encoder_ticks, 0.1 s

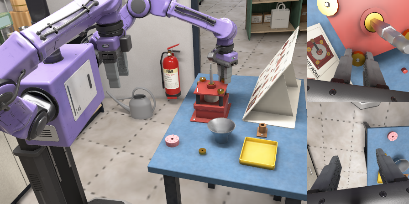R joints 154 45 71 110 95 129 -163, 340 -152 368, 0 0 -100, 0 100 0, 66. L joints 134 10 5 69 11 -77 69, 613 293 140, 0 0 -100, -72 69 0, 24. Torso joints 667. Base. Camera 634 -855 710, -24 83 -50, 97 22 -11
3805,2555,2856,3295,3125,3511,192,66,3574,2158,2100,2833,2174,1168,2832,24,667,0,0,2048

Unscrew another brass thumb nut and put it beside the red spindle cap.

3804,2555,2856,3294,3125,3511,192,66,3573,2096,2020,2830,2281,1172,3166,0,667,0,0,2048
